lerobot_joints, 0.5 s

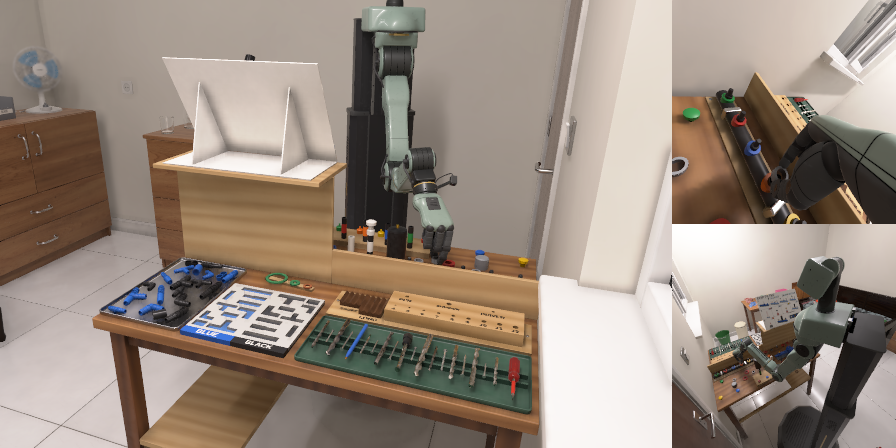R joints 4 23 96 5 -82 -7, 711 -11 82, 0 1 -100, 100 6 0, 9, tips 19 38 149, 21 78 150, 8 55 76, -13 52 68. Torso joints 610. Base. Camera 1927 -451 642, -93 13 -35, 13 99 2
{"j1.pos": 4.3, "j2.pos": 23.0, "j3.pos": 96.3, "j4.pos": 4.9, "j5.pos": -82.4, "j6.pos": -6.5, "grip.pos": 8, "thumb_x.pos": 19.5, "thumb_y.pos": 37.6, "thumb_z.pos": 148.9, "index_x.pos": 20.7, "index_y.pos": 77.7, "index_z.pos": 150.3, "middle_x.pos": 8.1, "middle_y.pos": 54.5, "middle_z.pos": 75.8, "ring_x.pos": -13.3, "ring_y.pos": 52.0, "ring_z.pos": 67.5, "t1.pos": 610.4, "forward.pos": 0.0, "left.pos": 0.0, "turn_left.pos": 0.0}

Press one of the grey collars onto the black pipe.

{"j1.pos": 4.5, "j2.pos": 21.5, "j3.pos": 94.3, "j4.pos": 5.1, "j5.pos": -78.7, "j6.pos": -6.9, "grip.pos": 0, "thumb_x.pos": 20.6, "thumb_y.pos": 49.4, "thumb_z.pos": 146.1, "index_x.pos": 22.4, "index_y.pos": 65.6, "index_z.pos": 147.2, "middle_x.pos": 8.1, "middle_y.pos": 53.7, "middle_z.pos": 76.3, "ring_x.pos": -13.3, "ring_y.pos": 52.1, "ring_z.pos": 67.6, "t1.pos": 610.4, "forward.pos": -0.2, "left.pos": 0.0, "turn_left.pos": 0.0}
